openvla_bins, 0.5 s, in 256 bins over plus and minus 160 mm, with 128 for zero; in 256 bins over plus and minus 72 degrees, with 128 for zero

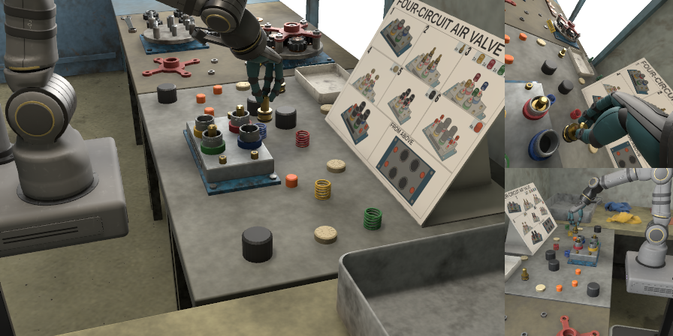R 24 -135 1109, 2 87 49, 70 -36 61, 8, tips 13 26 104, 20 45 106, 6 48 106. Base. Camera 562, -2 -87 -49

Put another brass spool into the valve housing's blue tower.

127 128 128 128 128 128 0 128 128 128 128 128 128 128 128 128 104 129 128
